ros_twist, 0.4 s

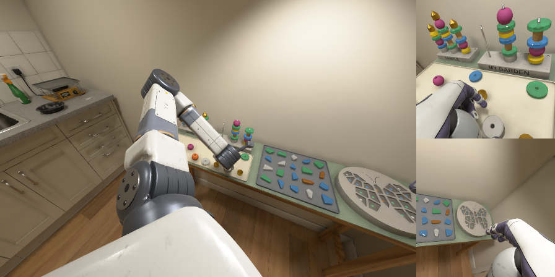R 478 30 423, 0 0 -100, 100 0 0, 96, tips 15 -12 123, 21 106 124, 4 106 125, -13 107 122, -28 104 102. L 394 439 65, 33 -3 -94, -10 -100 0, 35, tips 15 -12 125, 15 -81 126, 6 -43 74, -10 -40 66, -21 -39 59. Base. Head 63 40. Camera 90 75 609, 35 68 -64, 89 -46 0

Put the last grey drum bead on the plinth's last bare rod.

right_twist: {linear: {x: 0.000, y: 0.000, z: 0.000}, angular: {x: 0.00, y: 0.00, z: 0.00}}
right_gripper: {position: 0.096}
right_thumb: {thumb_x: 0.000, thumb_y: 0.000, thumb_z: 0.000}
right_index: {index_x: 0.000, index_y: 0.000, index_z: 0.000}
right_middle: {middle_x: 0.000, middle_y: 0.000, middle_z: 0.000}
right_ring: {ring_x: 0.000, ring_y: 0.000, ring_z: 0.000}
right_little: {little_x: 0.000, little_y: 0.000, little_z: 0.000}
left_twist: {linear: {x: 0.000, y: 0.000, z: -0.006}, angular: {x: 0.00, y: 0.00, z: 0.00}}
left_gripper: {position: 0.035}
left_thumb: {thumb_x: 0.000, thumb_y: 0.000, thumb_z: 0.000}
left_index: {index_x: 0.000, index_y: 0.000, index_z: 0.000}
left_middle: {middle_x: 0.000, middle_y: 0.000, middle_z: 0.000}
left_ring: {ring_x: 0.000, ring_y: 0.000, ring_z: 0.000}
left_little: {little_x: 0.000, little_y: 0.000, little_z: 0.000}
cmd_vel: {linear: {x: 0.000, y: 0.000}, angular: {z: 0.000}}
head: {pan: 0.00, tilt: 0.00}
